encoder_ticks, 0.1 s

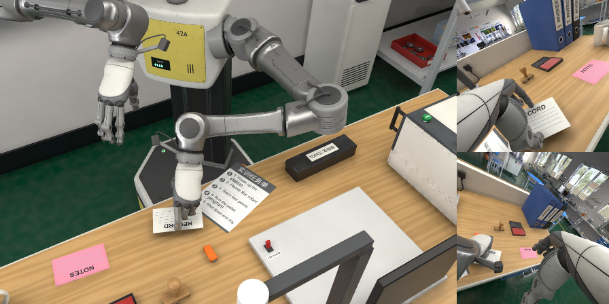R joints 117 38 -74 88 -96 89 -104, 571 68 266, 0 0 -100, 100 0 0, 104, tips 9 -10 133, 25 112 135, 7 113 135, -11 113 131. L joints 71 66 -74 128 44 -81 114, 643 199 41, 12 -21 -97, -90 -43 -1, 36, tips 13 -16 132, 16 -87 135, 7 -48 70, -11 -46 62. Torso joints 539. Camera 1250 512 957, -67 -19 -71, -28 96 0
3375,2475,1204,3054,956,3057,869,104,9,-10,133,25,112,135,7,113,135,-11,113,131,2860,2795,1203,3499,2553,1131,3340,36,13,-16,132,16,-87,135,7,-48,70,-11,-46,62,539

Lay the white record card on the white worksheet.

3375,2475,1204,3054,956,3057,869,104,9,-10,133,25,112,135,7,113,135,-11,113,131,2832,2865,1214,3524,2559,1242,3230,35,12,-17,132,16,-86,135,7,-49,70,-11,-46,62,539
